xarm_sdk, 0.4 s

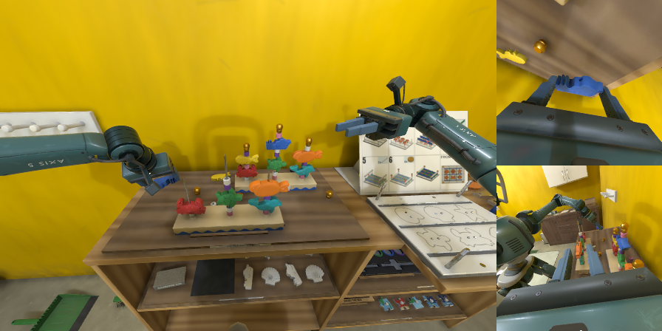R 511 -271 272, -14 98 -15, 99 15 0, 27. L 566 251 91, 53 5 -85, -27 96 -11, 81. Base. Camera 119 -5 410, 86 -4 -52, -5 -100 0
right.set_servo_cartesian([510.9, -270.9, 272.3, 179.5, -81.2, 98.9])
right.set_gripper_position(210)
left.set_servo_cartesian([566.3, 250.8, 90.7, -172.4, 31.3, -160.5])
left.set_gripper_position(623)
base.move(0.0, 0.0, 0.0)

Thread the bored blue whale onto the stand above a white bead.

right.set_servo_cartesian([510.7, -270.9, 272.3, 179.4, -81.2, 99.0])
left.set_servo_cartesian([534.9, 225.8, 168.0, -152.0, 25.8, -126.0])
left.set_gripper_position(600)
